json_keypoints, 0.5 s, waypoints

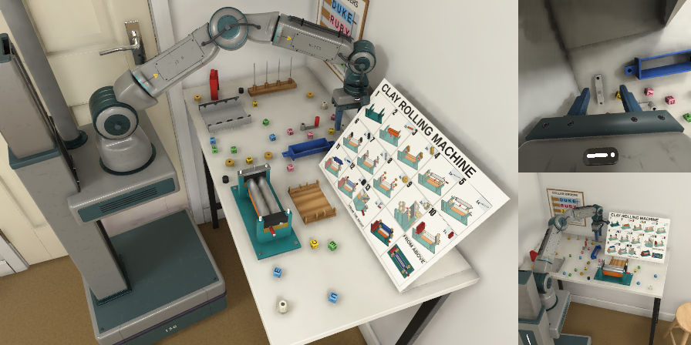R 685 -234 58, 0 0 -100, -97 25 0, 55. Camera 24 -932 796, 32 62 -72, 89 -46 0
{"arm": {"points": [685.1, -233.0, 178.1, 721.2, -242.9, 58.1, 648.4, -224.2, 58.2]}}

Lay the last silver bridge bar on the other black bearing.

{"arm": {"points": [685.6, -233.1, 135.0, 721.7, -243.0, 15.0, 648.9, -224.3, 15.1]}}
